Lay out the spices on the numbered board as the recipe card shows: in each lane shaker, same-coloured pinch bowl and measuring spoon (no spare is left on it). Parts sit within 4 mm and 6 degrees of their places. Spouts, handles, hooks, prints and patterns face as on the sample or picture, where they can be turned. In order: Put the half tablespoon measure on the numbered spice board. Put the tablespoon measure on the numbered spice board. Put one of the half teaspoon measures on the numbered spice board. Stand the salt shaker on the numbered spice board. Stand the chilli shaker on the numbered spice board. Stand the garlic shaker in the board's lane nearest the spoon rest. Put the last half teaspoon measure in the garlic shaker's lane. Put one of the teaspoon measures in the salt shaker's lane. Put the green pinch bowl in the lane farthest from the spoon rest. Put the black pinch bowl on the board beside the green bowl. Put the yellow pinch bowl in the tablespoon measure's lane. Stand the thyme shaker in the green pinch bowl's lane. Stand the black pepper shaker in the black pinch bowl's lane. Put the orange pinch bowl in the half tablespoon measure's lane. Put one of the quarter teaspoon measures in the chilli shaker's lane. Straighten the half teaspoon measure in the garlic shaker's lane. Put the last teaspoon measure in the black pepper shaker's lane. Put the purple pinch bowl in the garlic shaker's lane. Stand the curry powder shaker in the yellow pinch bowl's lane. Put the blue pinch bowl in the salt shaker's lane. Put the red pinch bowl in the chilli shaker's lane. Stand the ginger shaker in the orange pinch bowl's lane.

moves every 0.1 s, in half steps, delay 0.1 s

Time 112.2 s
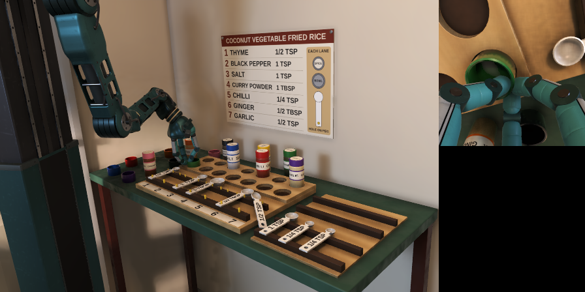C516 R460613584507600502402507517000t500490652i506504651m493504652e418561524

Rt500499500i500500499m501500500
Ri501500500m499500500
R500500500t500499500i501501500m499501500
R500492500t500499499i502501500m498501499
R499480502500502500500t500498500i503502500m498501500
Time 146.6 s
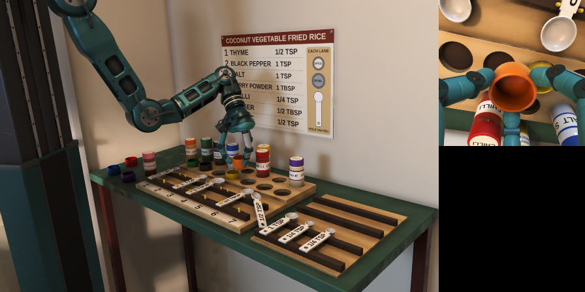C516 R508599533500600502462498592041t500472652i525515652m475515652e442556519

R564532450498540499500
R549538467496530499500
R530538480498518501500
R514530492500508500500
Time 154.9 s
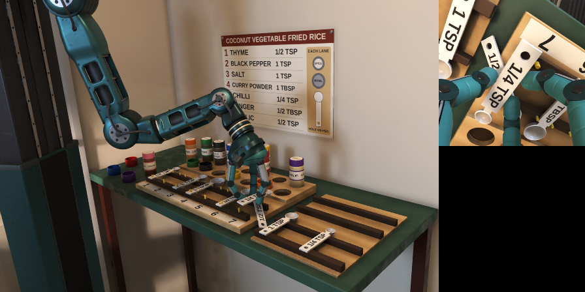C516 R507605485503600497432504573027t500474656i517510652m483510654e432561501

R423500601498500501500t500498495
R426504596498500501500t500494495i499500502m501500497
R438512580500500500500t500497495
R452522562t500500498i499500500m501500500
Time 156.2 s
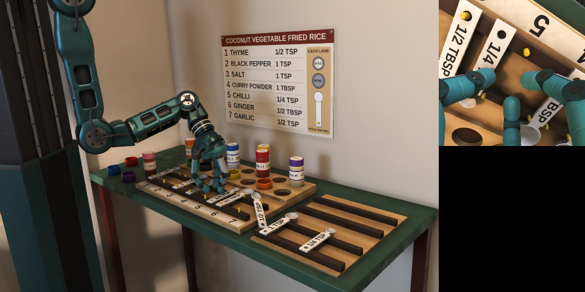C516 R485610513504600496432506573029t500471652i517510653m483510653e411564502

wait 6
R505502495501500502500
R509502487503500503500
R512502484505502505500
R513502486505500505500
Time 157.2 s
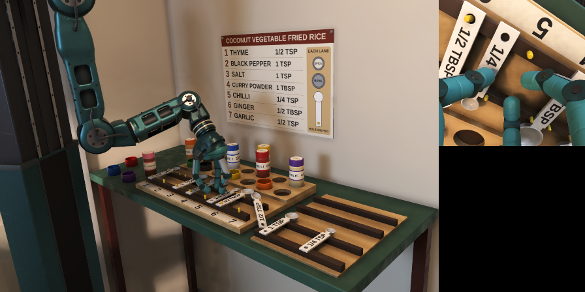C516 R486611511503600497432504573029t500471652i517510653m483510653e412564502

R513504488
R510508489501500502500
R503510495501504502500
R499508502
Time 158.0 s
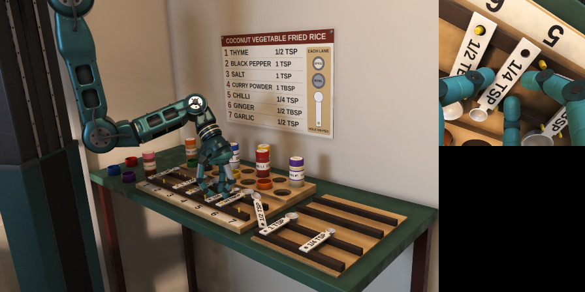C516 R488613509500600499434500575029t500471652i517510653m483510653e414564503

R501502502500508500500
R502504501501514498500
R502506499501512498500
R502510499500506500500
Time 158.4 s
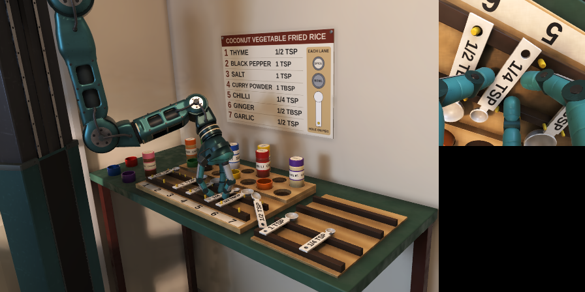C516 R489613509500600500438500578029t500471652i517510653m483510653e415564503

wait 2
Rm499501500
Rm498501500
Rt500503500
R500500500m498501500
Rm497502501
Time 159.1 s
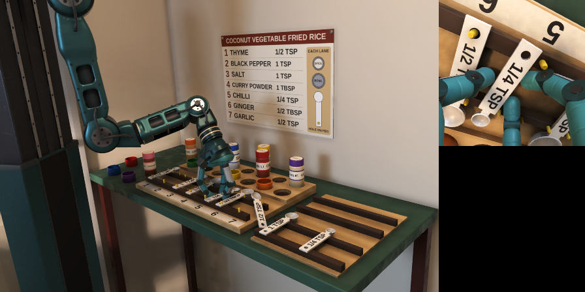C516 R489614509500600500440500580028t500472652i517510653m483510652e415564503

Rt500503500
Rt500504500
Rt500505500i500500499m498501502
Rt500505499
Rt500505499
Rt500504498
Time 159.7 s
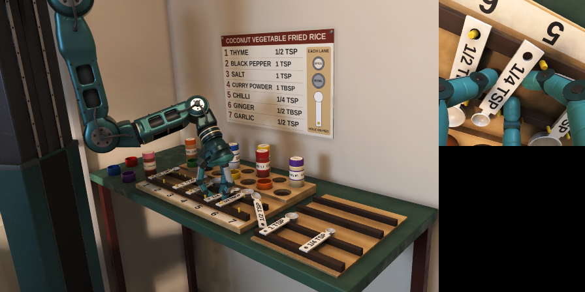C516 R489614509500600500440500580027t500475653i517510652m483510653e415564503

Ri499499500
hold
hold
R501498502
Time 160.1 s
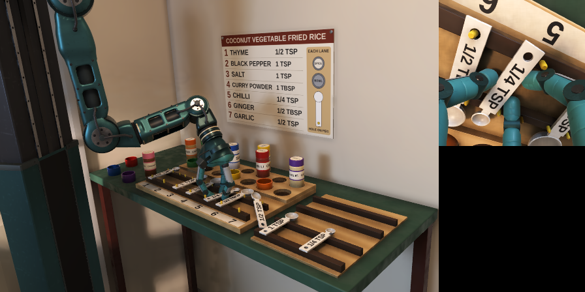C516 R489614509500600500440500580027t500475653i517510652m483510653e415564503

R501492502
R500484500t500499500m501500499
R498478501
R497470503500498500500t500500499
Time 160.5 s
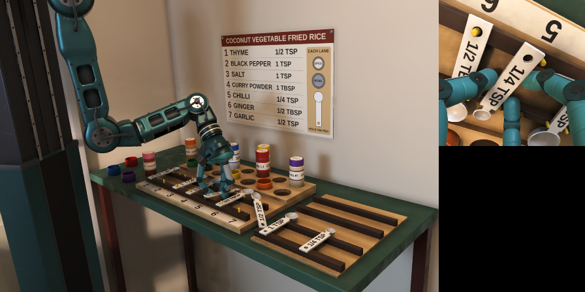C516 R489612509500600500440500580028t500474653i517510652m482510653e416564503

R494464508499494498500t500502499
R487476514497486497500t500503498i499500500
R482496519497482497500t500504499
R486518516499486498500
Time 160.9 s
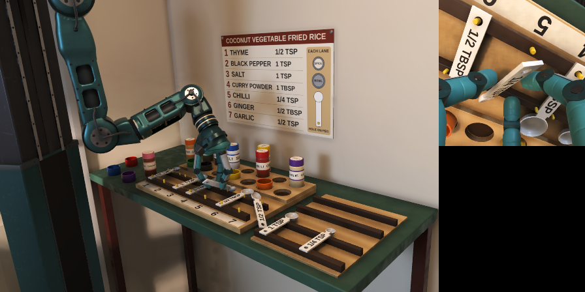C516 R487606511502600499434502575026t500475652i517510652m483510652e414564503

R492530508499492498500t500499501i501500500
R497522503
hold
hold
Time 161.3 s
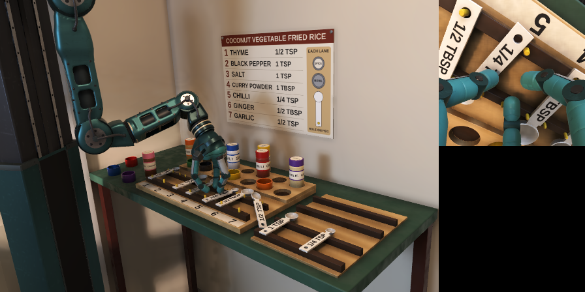C516 R485611513503600498431504572026t500475652i517510652m483510652e411564502

Rt500494500
hold
hold
hold
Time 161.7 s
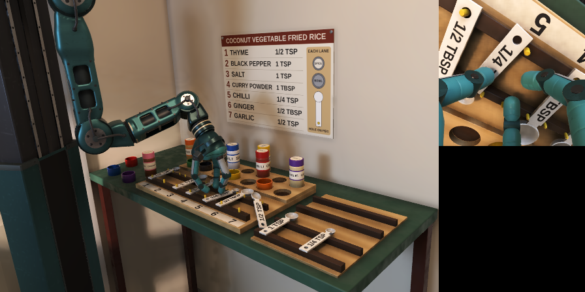C516 R485611513503600498431503572030t500470652i517510652m483510652e411564502

hold
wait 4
R503500495501510502500
R508502490501522504500
R509504485503526503500
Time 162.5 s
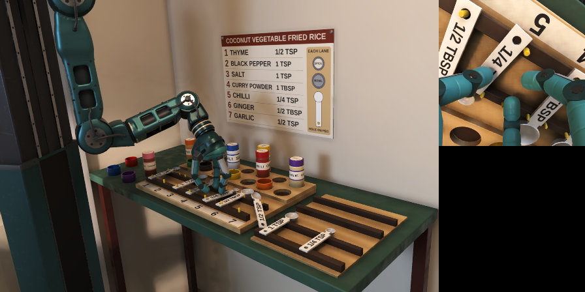C516 R485611513503600499433503574030t500469652i517510652m483510652e411564502

R509504485501522504500
R507510488501514504500
R506514490
R504514491500502500500
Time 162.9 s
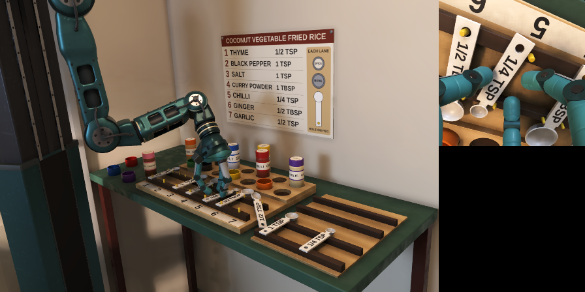C516 R487612510500600500445500584030t500469652i517510652m483510652e416564504

R504510493
R505506495
R502502499
hold
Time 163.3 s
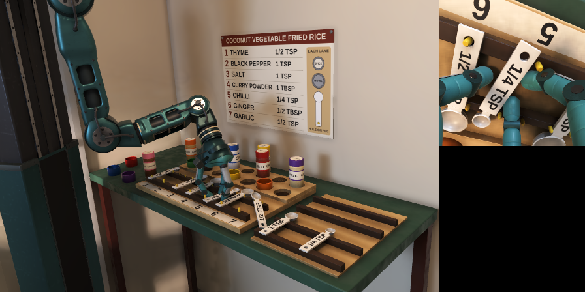C516 R488614508500600500446500584030t500469652i517510652m483510652e416564504

hold
Rt500505500
hold
hold
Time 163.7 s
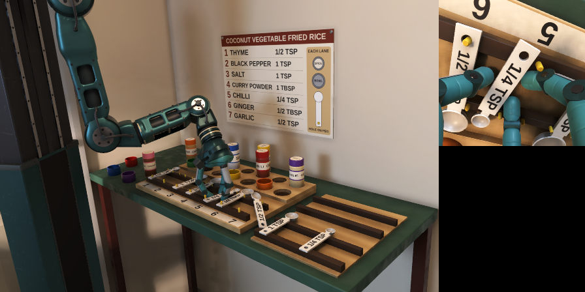C516 R488614508500600500446500584029t500471652i517510652m483510652e416564504

Rt500502500
Rt500502500
Rt500503500
Rt500504500
Ri499499500
Rt500504499m499500500
Ri498499500
Rt500502498
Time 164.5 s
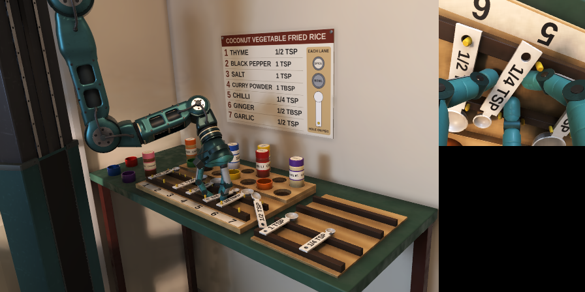C516 R488614508500600500446500584027t500475653i517510653m483510653e416564504

Ri498499500
Rt500501497i498499499m501499500
R501492498
R501482498
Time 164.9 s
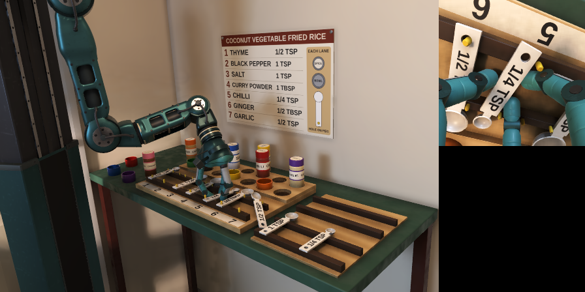C516 R488614508500600500446500584027t500475651i517510653m483510653e416564504

R499480502500496500500
R494484510500490500500
R489490515500486500500
R488496518500482500500
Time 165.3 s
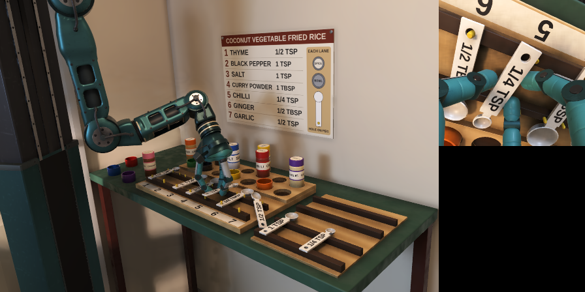C516 R487610509500600500442500581027t500474651i517510653m483510653e416564504

R488500516500482500500
R489504513500486500500
R494502508500492500500
hold
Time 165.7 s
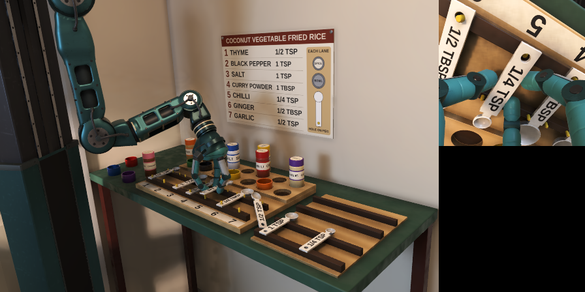C516 R485611513500600499433500574027t500474651i517510653m483510653e413564503

hold
hold
R502502499507500504500
R501506498515500511500
R501510498513498509500
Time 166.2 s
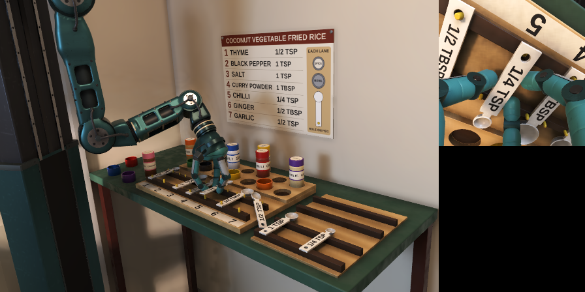C516 R485611513499600502432498574027t500474651i517510653m483510653e413564503

R502514499505500505500
R500516500503500503500
R500514500
R500508500
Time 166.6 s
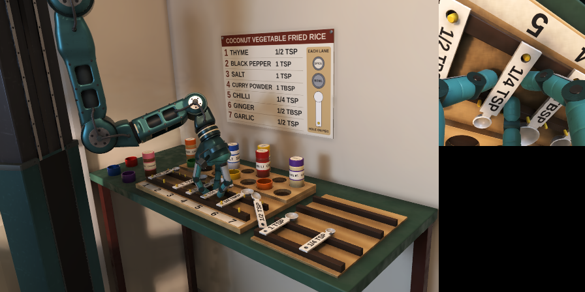C516 R485614513493599508433490573027t500474651i517510653m483510653e414564503

hold
hold
Rt500493500i501501500
Rt500488500
Rt500484499i502501500
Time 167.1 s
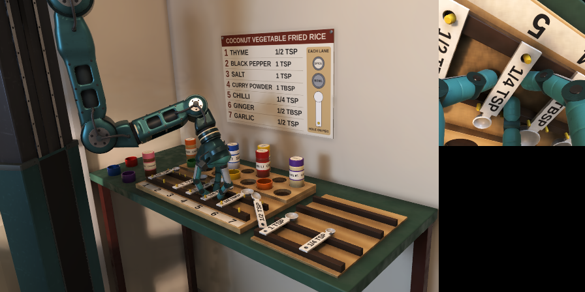C516 R485615513493599508432489573027t500473651i517510652m483510653e414564503

Rt500496500i501500500
Rt500502501
Rt500505502i499500500
hold
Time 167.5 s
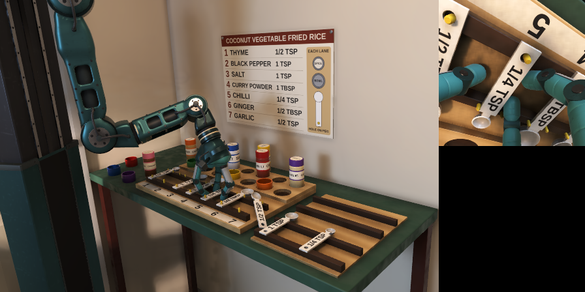C516 R485615513493599508432489573035t500463651i518510652m483510653e414564503

hold
hold
hold
R497500503
R495500505
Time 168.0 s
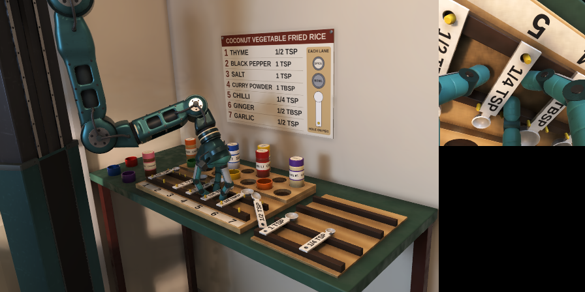C516 R485615513493599508432489573033t500466652i517510652m483510653e414564503

R495496503
R499490502
R501482502
R502474499
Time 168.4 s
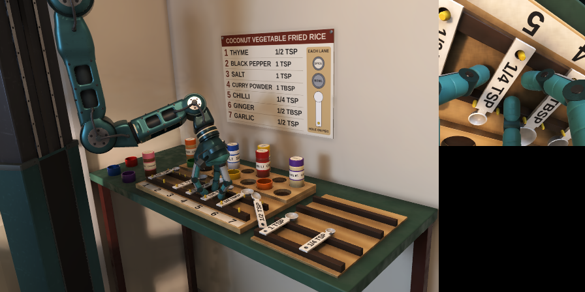C516 R484613513493599508432490573033t500466652i517510652m483510653e414564503

R507470496500506500500
R516468492498514501500
R539468482499530502500
R561470472499546502500
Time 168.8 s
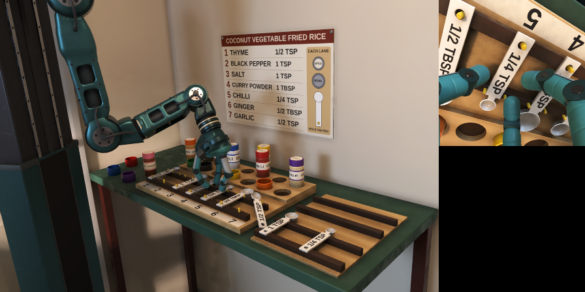C516 R487606512494599508438490578033t500466652i517510652m483510653e417564504

R579478463497558503500
R589486460497566505500
R590492458499570502500
R590496458498572501500
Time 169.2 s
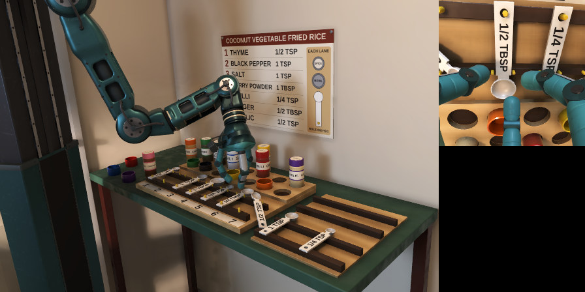C516 R505602504495599509479490597033t500466652i517510652m483510653e437560506

R585504461498572501500
R580510465499574498500
R567518470501574498500
R556520477503576497500
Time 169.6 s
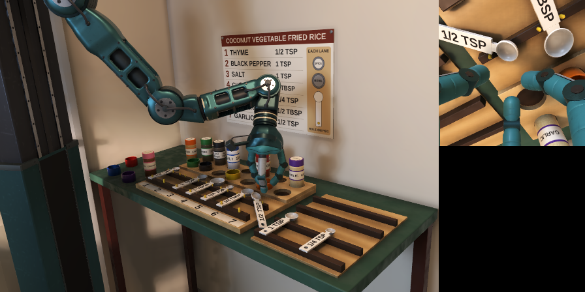C516 R523604496501599510534490594033t500466652i517510652m483510653e460548505

R543518483505576495500
R533514485506576492500
R524512490508576492500
R518508491509574494500
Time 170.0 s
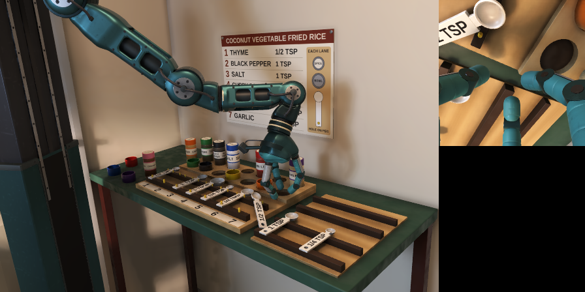C516 R532607492511599511579484560033t500466652i517510652m483510653e474536500

R513508493511574493500
R509508494511574495500
R502506493514574498500
R500502494515574502500
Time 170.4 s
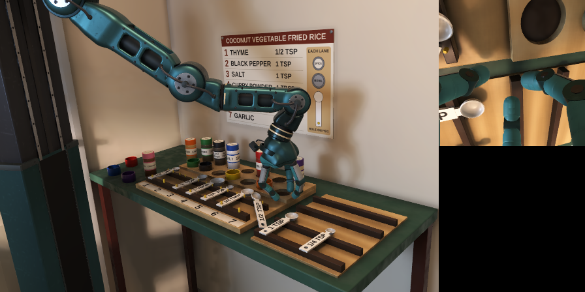C516 R535609491521597510597478507033t500466652i517510652m483510653e476533495

R497500495516574506500
R492498494515574511500
R486498493517574516500
R482496494516574521500
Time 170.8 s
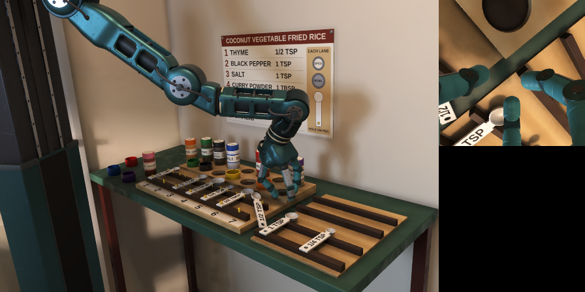C516 R534609490521597509586486452033t500466652i517510652m483510653e475534490

R480492493515572525500
R479490491515572527500
R480488489514572529500
R482488486510570532500
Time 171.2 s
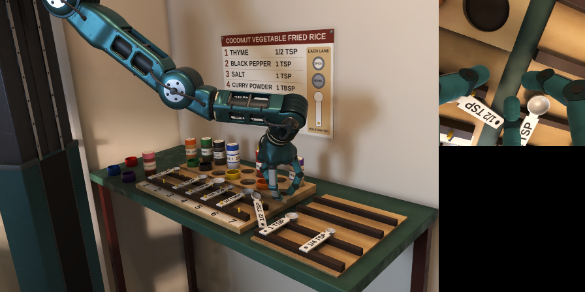C516 R529607488507599512548507413033t500466652i517510652m483510653e472535485

R484490486507570533500
R482492486505570534500
R482492486502570532500
R482492486498570532500
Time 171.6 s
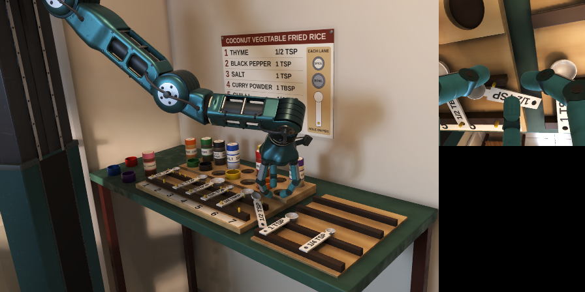C516 R525605485490598518494517402033t500466652i517510652m483510653e470537481

R481492484495572530500
R479492485493572531500
R479494485490570532500
R482496486488570532500
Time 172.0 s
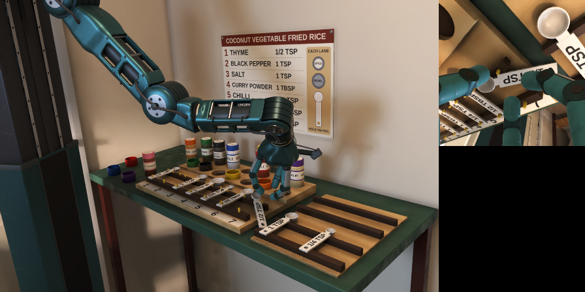C516 R521603482478595523441506419033t500466652i517510652m483510653e463543480

R482500486487570530500
R482504486485568529500
R482512486485562529500
R485520489486554524500
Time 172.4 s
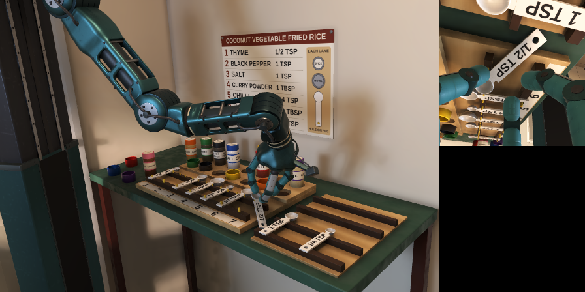C516 R517603479470592527410482459033t500466652i517510652m483510653e458547482

R490526492490536517500
R495528497494518510500
R498518499497508503500
R498506501498502501500
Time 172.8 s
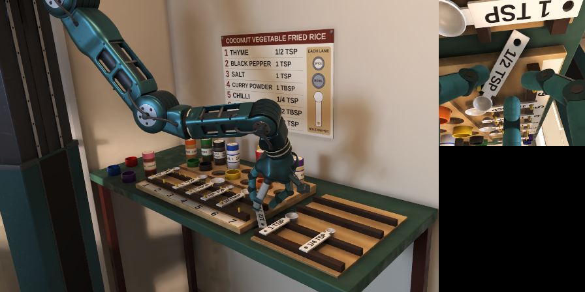C516 R515609478466590529406470483033t500466652i517510652m483510653e457548483

hold
hold
Rt500503500i495497500m505497500
hold
Rm504498500
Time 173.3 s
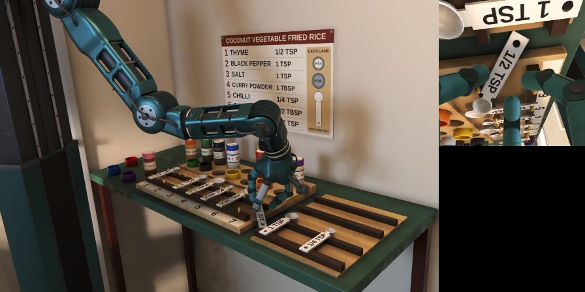C516 R514609478466590528406470483031t500466652i517510653m484509653e456548483

hold
hold
hold
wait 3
R496504507507502494500
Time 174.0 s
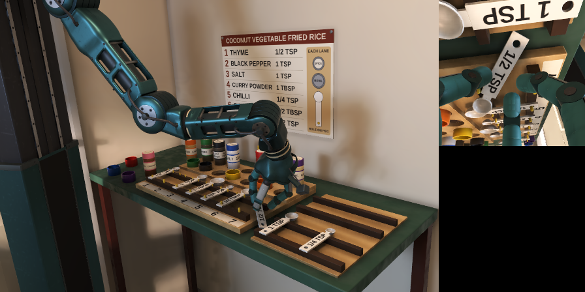C516 R514609478466590528406470483024t500468652i512507652m488507653e456548483

R490510517514504490500
R488516518512502491500
R491518515507500494500
R496512507
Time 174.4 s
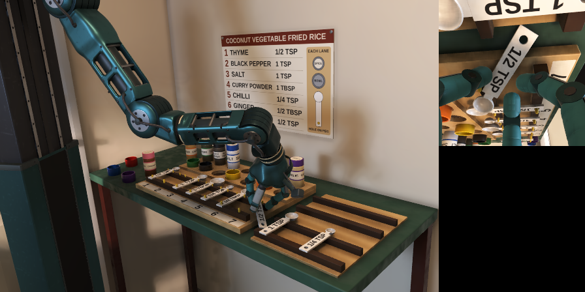C516 R513611481472589535404477483024t500468652i512507652m488507653e452551484

R499506502
hold
hold
R498504501501502502500
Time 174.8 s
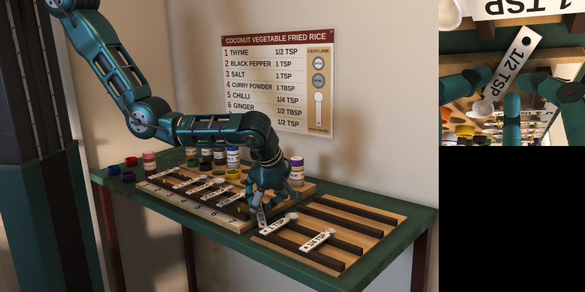C516 R513613481472589536404477482024t500468652i512507652m488507653e451552484

R497508503
R497510505
R497510505
R497508503
